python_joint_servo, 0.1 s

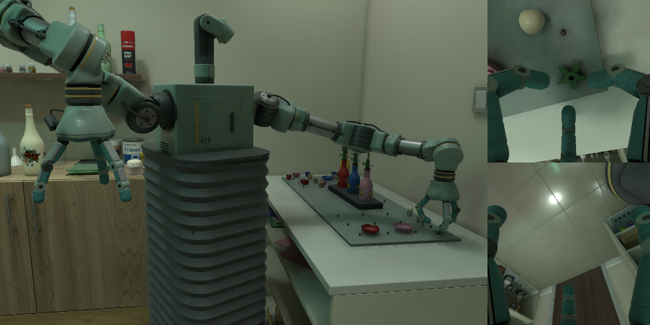R joints -17 125 11 111 -85 85 90, 388 -427 280, 0 0 -100, 0 100 0, 142, tips 0 -82 147, 71 41 147, -71 41 147. L joints 55 59 -49 57 -144 107 32, 494 586 38, 0 0 -100, 27 96 0, 47, tips 0 31 133, 27 -16 133, -27 -16 133. Torso joints 332. Base. Camera 1077 -559 451, -81 55 -19, 56 83 1
right.servo_j([-0.289, 2.177, 0.188, 1.931, -1.487, 1.479, 1.565])
right.gripper.move(0.142)
right.move_thumb(0.000, -0.082, 0.147)
right.move_index(0.071, 0.041, 0.147)
right.move_middle(-0.071, 0.041, 0.147)
left.servo_j([0.954, 1.034, -0.853, 1.000, -2.511, 1.874, 0.555])
left.gripper.move(0.047)
left.move_thumb(0.000, 0.031, 0.133)
left.move_index(0.027, -0.016, 0.133)
left.move_middle(-0.027, -0.016, 0.133)
torso.move(0.332)
base.move(0.000, 0.000, 0.000)

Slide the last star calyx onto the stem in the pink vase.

left.servo_j([0.925, 1.013, -0.841, 0.967, -2.503, 1.830, 0.569])
left.gripper.move(0.046)
left.move_index(0.027, -0.016, 0.132)
left.move_middle(-0.027, -0.016, 0.132)
